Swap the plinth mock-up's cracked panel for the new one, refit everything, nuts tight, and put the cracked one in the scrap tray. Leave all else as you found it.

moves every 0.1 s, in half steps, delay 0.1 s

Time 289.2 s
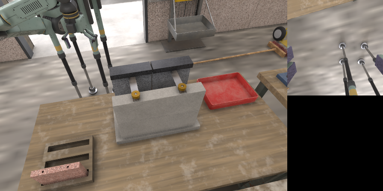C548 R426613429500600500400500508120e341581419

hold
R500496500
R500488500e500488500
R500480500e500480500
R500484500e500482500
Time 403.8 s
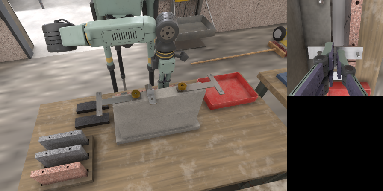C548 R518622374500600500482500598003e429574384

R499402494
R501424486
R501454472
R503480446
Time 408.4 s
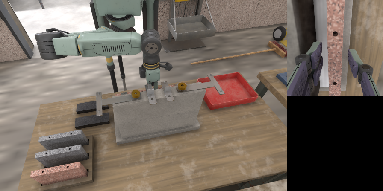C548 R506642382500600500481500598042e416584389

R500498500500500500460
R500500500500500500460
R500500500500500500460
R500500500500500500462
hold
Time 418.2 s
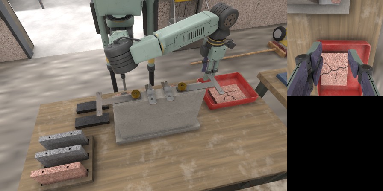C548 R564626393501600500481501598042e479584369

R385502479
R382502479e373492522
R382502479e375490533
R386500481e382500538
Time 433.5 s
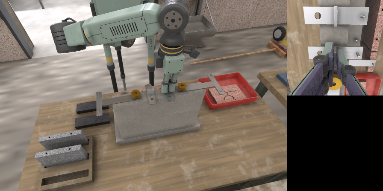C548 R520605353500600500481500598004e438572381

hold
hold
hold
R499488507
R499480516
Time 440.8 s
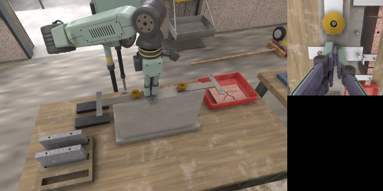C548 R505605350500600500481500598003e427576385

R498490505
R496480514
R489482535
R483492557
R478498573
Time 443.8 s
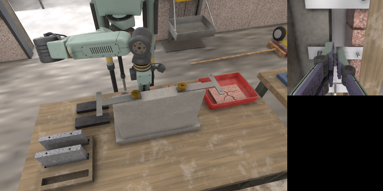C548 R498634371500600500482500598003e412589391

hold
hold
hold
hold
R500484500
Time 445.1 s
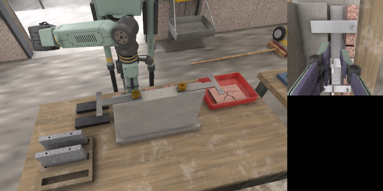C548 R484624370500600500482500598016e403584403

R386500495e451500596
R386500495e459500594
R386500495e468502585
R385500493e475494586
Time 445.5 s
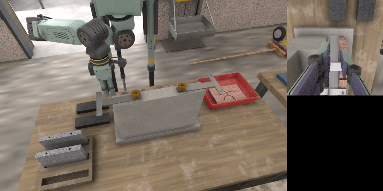C548 R461624369501600500482500598016e392585424

R385500493e482496577
R385502488e487502561
R390504477e495492546
R402510452501500502526e501488515
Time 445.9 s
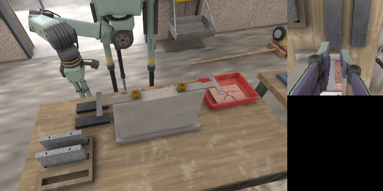C548 R437624367501600500482500598016e387585439

R420514427e506498472
R446520406e509510436
R468524393
R484526393
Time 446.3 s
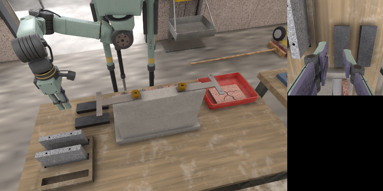C548 R420627354501600501482499598028e388585436

R492528400
R496536420
R500546448
R502542474
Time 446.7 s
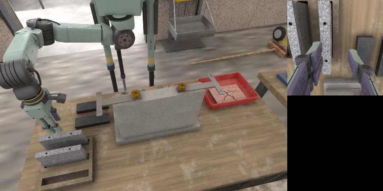C548 R417633334500600501482499598042e392588419

hold
R503506496
R502500499
hold
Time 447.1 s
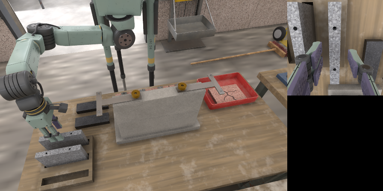C548 R417638331500600501482499598042e393590417

hold
R502518499
R502536499
R500548500
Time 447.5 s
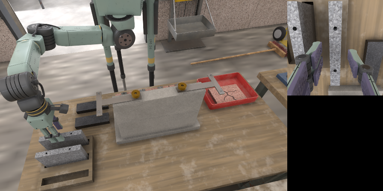C548 R417641331500600500482500598042e392591417

R500550500
R500546500
R500536500
R500520500
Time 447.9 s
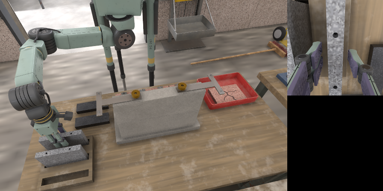C548 R417651331500600500482500598042e391596417

hold
hold
R500500500498500501460
R500500500498500501460
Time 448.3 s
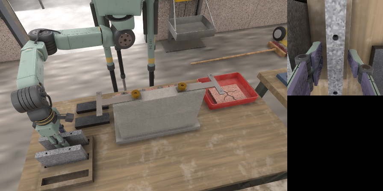C548 R417652331500600500482500598042e391597417

R500500500500500500460
hold
hold
hold
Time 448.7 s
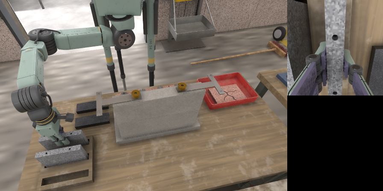C548 R417652331500600500482500598020e391597417

hold
hold
hold
hold
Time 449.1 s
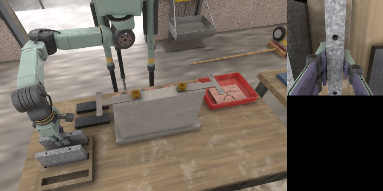C548 R417652331500600500482500598020e391597417

R500478500
R500452500
R500416500
R500390500
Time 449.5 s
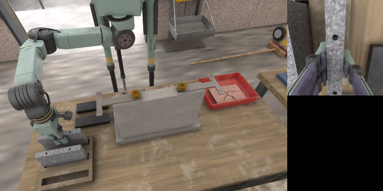C548 R417647331500600500482500598020e391595417

R500384500
R501384502
R502402512
R505418527
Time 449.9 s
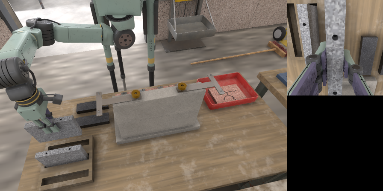C548 R417625331500600500482500598020e394585417

R506444554
R509460577
R510468596
R516468603
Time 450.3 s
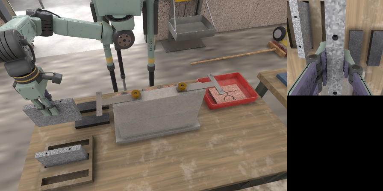C548 R418615343500600499482500598020e393579425

R532472603
R550474594
R575480578
R592486558
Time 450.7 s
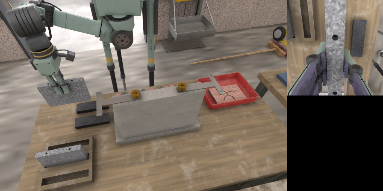C548 R426610363499600499482500598020e390577441

R605492540e513472495
R607494527e511486469
R611496521e510496447
R611496518e517488443
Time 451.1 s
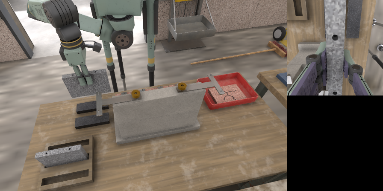C548 R447609372499600500482500598020e392573440

R614496519e526474446
R612494520e529486430
R612496520e533490421
R611496518e536500411
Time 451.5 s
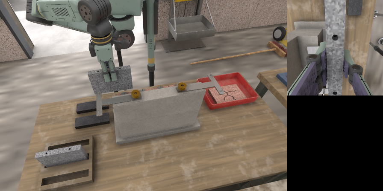C548 R470609376499600500482500598020e397569428

R612496520e548504402
R611494521e557504402
R612496520e566506399
R612494520e577496410
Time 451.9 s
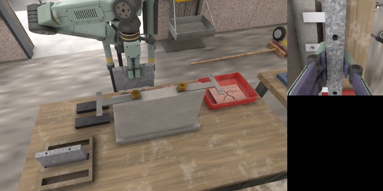C548 R492609380499600500482500598020e407569409

R610496519e586500414
R608494520e592506417
R597496516e587508429
R582500513e574500452
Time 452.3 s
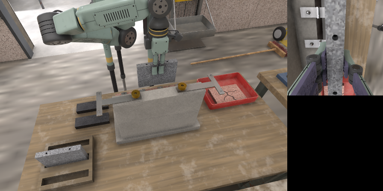C548 R515610384499600500482500598020e425569390

R560510511e552498470
R542518507e536512474
R520512503
R507502501
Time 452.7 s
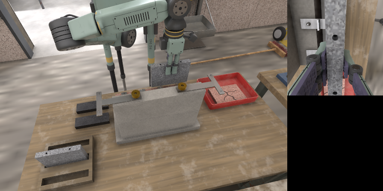C548 R526613386500600500482500598020e438570382

hold
hold
R498504501
R498512501
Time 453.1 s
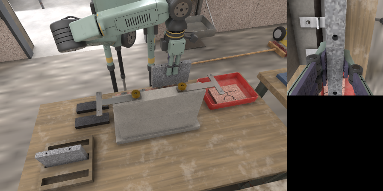C548 R527613386500600500482500598020e439571381

R498518501
R500516500
R501508502
hold
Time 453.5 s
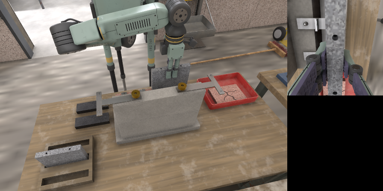C548 R527618386500600500482500598020e438573381

hold
R500498500
R500504500500500500519
hold
hold
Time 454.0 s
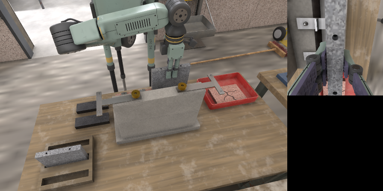C548 R527618386500600500482500598020e438573381

hold
hold
hold
R500494500
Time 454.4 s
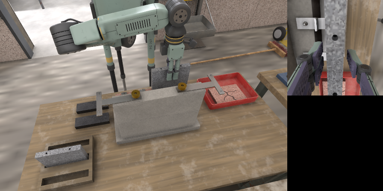C548 R527618386500600500482500598039e438573380

R500470500
R500444500
R496434500
R488442499
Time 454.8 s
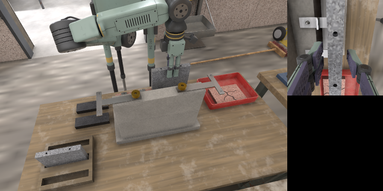C548 R527612386500600500482500598039e439571381

R465466494
R442486488
R415498484
R398500482
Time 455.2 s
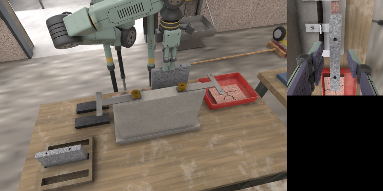C548 R520604385500600500482500598039e434570384

R390500481
R388500480e407524563
R387500479e410502586
R388500480e417496596
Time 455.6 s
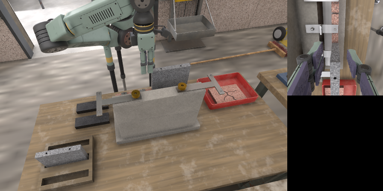C548 R498604381501600500482500598039e415578393

R386500481e426498600
R388500480e438494601
R387500479e449494600
R389500479e462490595
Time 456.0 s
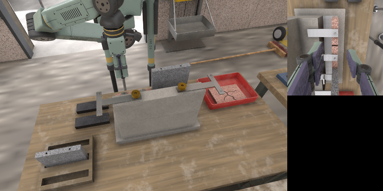C548 R475604377500600500482500598039e399577414

R388502480e467502583
R389500479e476496578
R389500478e480500569
R390500477e491488564
